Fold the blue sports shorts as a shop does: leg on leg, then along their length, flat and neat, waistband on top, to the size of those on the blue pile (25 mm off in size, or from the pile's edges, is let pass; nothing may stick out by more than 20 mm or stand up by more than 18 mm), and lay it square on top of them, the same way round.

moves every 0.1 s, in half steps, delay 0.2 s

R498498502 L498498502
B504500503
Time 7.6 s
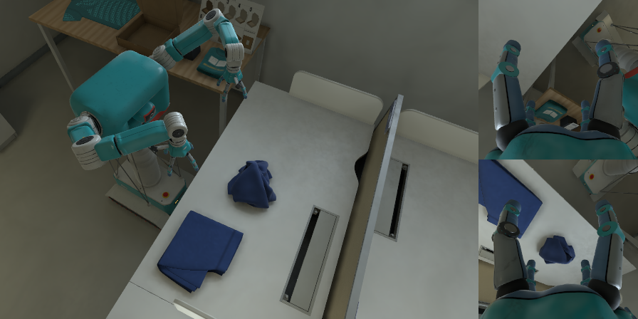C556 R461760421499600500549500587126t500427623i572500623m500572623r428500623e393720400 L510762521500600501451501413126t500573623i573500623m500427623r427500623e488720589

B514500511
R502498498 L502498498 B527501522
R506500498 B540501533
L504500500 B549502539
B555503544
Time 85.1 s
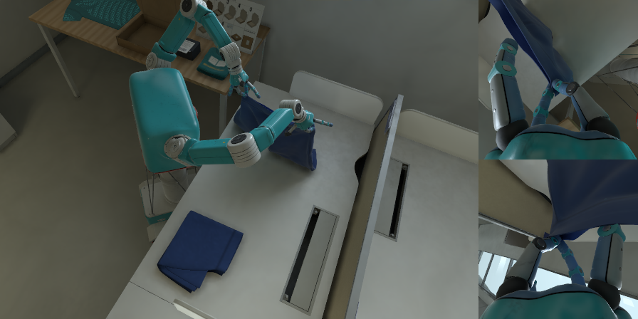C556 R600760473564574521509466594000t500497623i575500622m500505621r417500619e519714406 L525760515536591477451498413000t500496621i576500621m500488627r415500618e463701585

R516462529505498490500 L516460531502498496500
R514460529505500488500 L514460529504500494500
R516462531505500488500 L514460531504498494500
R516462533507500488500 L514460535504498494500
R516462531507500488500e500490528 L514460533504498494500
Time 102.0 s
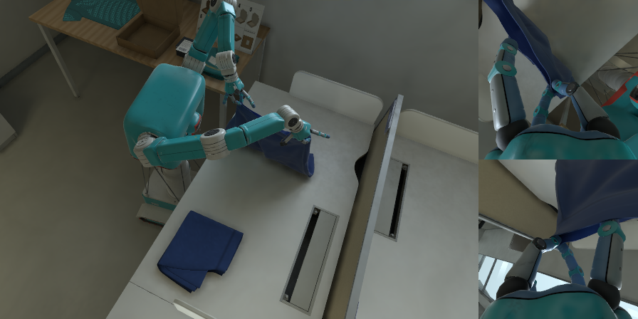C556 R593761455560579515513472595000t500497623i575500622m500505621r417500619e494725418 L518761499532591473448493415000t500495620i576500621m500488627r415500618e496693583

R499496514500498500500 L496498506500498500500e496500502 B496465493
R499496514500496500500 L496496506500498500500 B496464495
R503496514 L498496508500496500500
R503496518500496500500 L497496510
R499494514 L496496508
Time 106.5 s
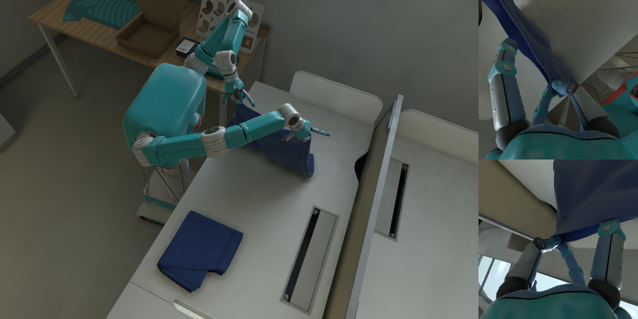C556 R593761457559579516512471595000t500497623i575500622m500505621r417500619e495727421 L518761500532591473449493414000t500495620i576500621m500488627r415500618e514705585

Le545546483
Le545548481
L498498502502500500500e543548476
Le542552472
R496500498 L496500498e536548472
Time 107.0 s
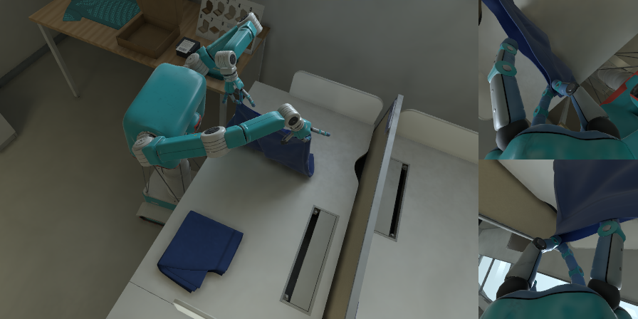C556 R593761457559579516512471595000t500497623i575500622m500505621r417500619e495727421 L518761500532591473449493414000t500495620i576500621m500488627r415500618e527717581

R494506492498500502500 L492506492498500502500e521530477
R491512485498502504500 L489514483498500504500
R485520477498504506500 L483522477498502504500
R484528469498506508500t500530472 L482530471496502506500
R482536465497508510500 L480536465496502506500
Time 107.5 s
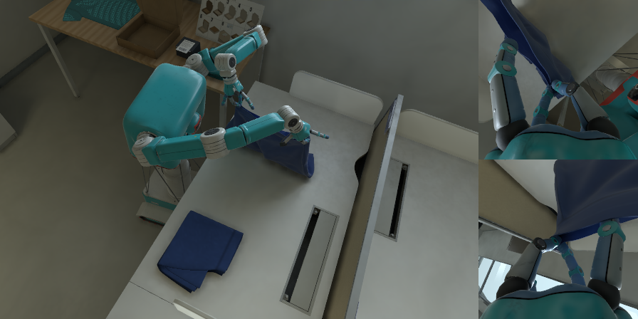C556 R592764454557581514514473595000t500498623i575500622m500505621r417500619e494727418 L516765497530591472449491415000t500495620i576500621m500488627r415500618e535728573

R480540463497508510500 L478540463496502508500
R478538461497506510500 L476540461494502508500
R478538461497506512500 L476540461494502508500
R478538463495508512500 L478540463494502508500
R478540463495508510500 L478542463494500508500
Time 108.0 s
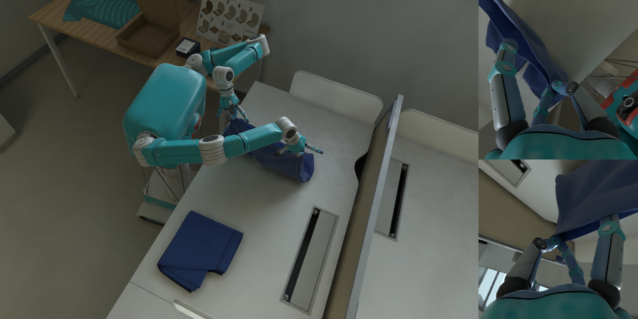C556 R586776443550586509522477595000t500498623i575500622m500505621r417500619e493728411 L511776486523592467448483416000t500495620i576500621m500488627r415500618e538733563

R476540463497506510500 L476540461496500508500
R476540461499506510500 L476540461496502508500
R478540463499506510500 L478542463496502508500
R478538465499506510500 L478540463498502508500
R476540463499506510500 L476540463498502508500
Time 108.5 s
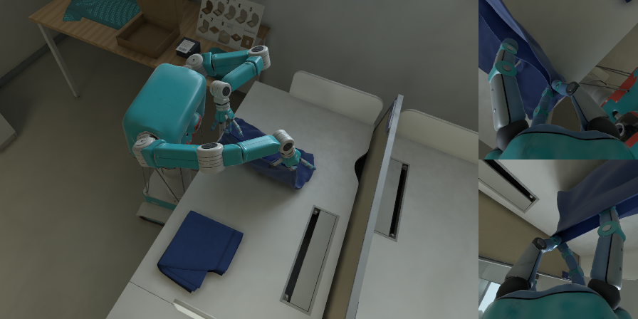C556 R581787433543590504530482594000t500498623i575500622m500505621r417500619e491729405 L505787476516592463449476417000t500495620i576500621m500488627r415500618e540739554

R476540461499506510500 L476542463498502508500
R478540463499506510500 L478542465497502510500
R478540463499506510500 L478542463497502510500
R478540463499504510500 L476540463498502508500
R476540461499504510500 L476542463498502508500
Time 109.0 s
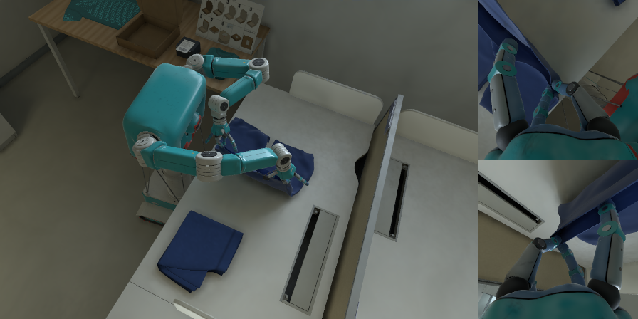C556 R575800422533594501537486592000t500498623i575500622m500505621r417500619e490734397 L499801464507592461450470419000t500495620i576500621m500488627r415500618e540750541

R476540463499506510500 L478542463497502510500
R478542463499506510500 L478542463497502510500
R478542463501504510500 L478540463497504510500
R478540463502504508500 L476542465499504512500
R478540463502504508500 L478542463499502512500
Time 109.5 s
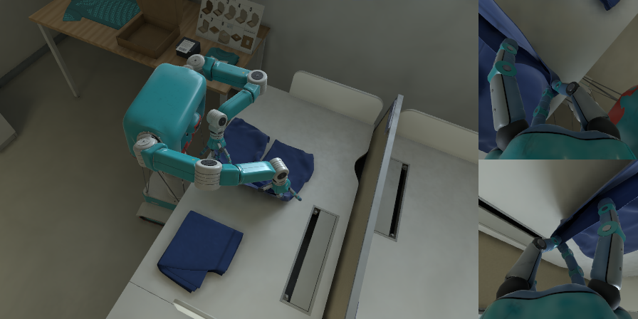C556 R568813411524597500542489590000t500498623i575500622m500505621r417500619e489739392 L493813454498592460451464421000t500495620i576500621m500488627r415500618e538761532

R478542463501504510500 L478542463499502512500
R478542463501504510500 L478542463499502512500
R476540463504504508500 L478542463499502512500
R476538461504504508500 L476540463499502510500
R476538459502504508500 L476538463499502510500
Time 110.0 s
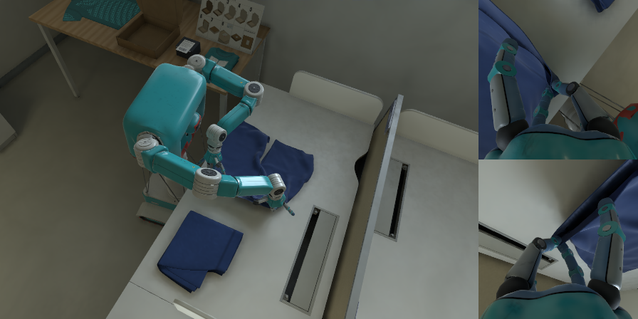C556 R563824402516599501546491588000t500498623i575500622m500505621r417500619e488744388 L487824444487591460454459421000t500495620i576500621m500488627r415500618e535770526

R476538459502502508500 L476536461
R476534461504502506500 L476534459
R476528461504500504500 L476532461
R478524465502500504500 L478526467
R483518475502500504500 L483518475
